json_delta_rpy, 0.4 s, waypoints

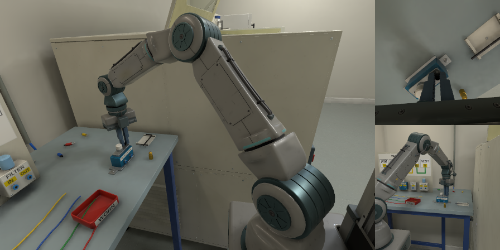R 573 -281 71, 0 0 -100, -62 -78 0, 9. Base. Camera 184 312 453, 20 -87 -44, -98 -20 -5

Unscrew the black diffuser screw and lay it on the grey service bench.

{"arm": {"position": {"x": 0.1, "y": -0.1, "z": -0.1}, "rotation": {"roll": 0.2, "pitch": 0.1, "yaw": -1.1}, "grip": 0.21}, "base": {"forward": -0.1, "left": 0.0, "turn_left": 0.0}}
